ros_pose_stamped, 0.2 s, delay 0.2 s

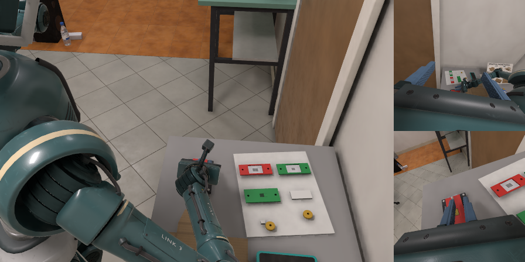R 450 -94 64, 64 51 -58, 62 -78 0, 20. L 307 176 596, 57 -79 -23, -81 -58 -5, 110. Base. Camera 6 -604 864, 45 55 -70, 78 -63 0
right_pose: {position: {x: 0.4497, y: -0.0938, z: 0.0643}, orientation: {x: -0.840, y: -0.292, z: -0.431, w: 0.152}}
right_gripper: {position: 0.0196}
left_pose: {position: {x: 0.3070, y: 0.1760, z: 0.5965}, orientation: {x: 0.691, y: -0.374, z: 0.559, w: 0.266}}
left_gripper: {position: 0.1100}
base: {forward: 0.0000, left: 0.0000, turn_left: 0.000}

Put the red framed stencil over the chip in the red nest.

right_pose: {position: {x: 0.4934, y: -0.1200, z: 0.0712}, orientation: {x: -0.883, y: -0.114, z: -0.452, w: 0.061}}
right_gripper: {position: 0.0536}
left_pose: {position: {x: 0.3070, y: 0.1758, z: 0.5966}, orientation: {x: 0.691, y: -0.374, z: 0.559, w: 0.266}}
